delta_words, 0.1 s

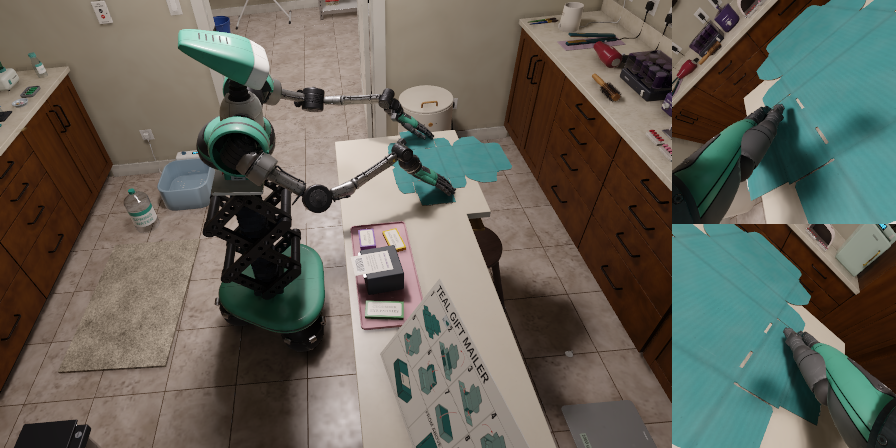R 233 1128 1337, -9 100 0, 99 9 7, 29, tips 56 104 74, 27 143 97, 4 154 101, -18 145 97, -40 123 85. L 209 1129 1676, -10 99 -1, -99 -10 -7, 31, tips 55 -104 74, 27 -145 95, 4 -155 100, -18 -145 97, -40 -123 85. Base. Camera 2007, -6 68 73, 100 8 0

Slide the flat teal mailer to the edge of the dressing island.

R left 36 away 1 cw 1 tipleft 2 close 2t500501500i500500500m500499501r500500501l500500500 L left 36 up 1 near 1 tipleft 1 close 2t500500500i500501502m501503504r500500500l500500500 B500500500
